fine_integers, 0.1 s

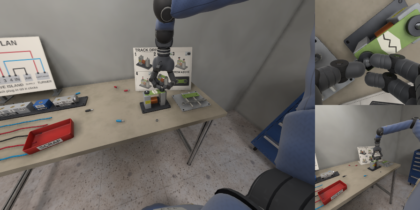R 641 -181 118, 0 0 -100, 60 80 0, 2, tips 0 -15 159, 15 13 161, -15 7 158. Base. Head -14 40. Camera 137 -25 433, 74 -18 -64, -24 -97 0
64124,-18098,11759,-10010,-29750,-11,229,0,-1490,15891,1517,1301,16063,-1517,678,15808,0,0,0,-2460,6966

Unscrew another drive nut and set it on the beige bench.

64262,-17783,11741,-3319,-31262,-13,0,0,-918,15570,1517,674,15732,-1517,691,15822,-2,1,2,-2454,6966
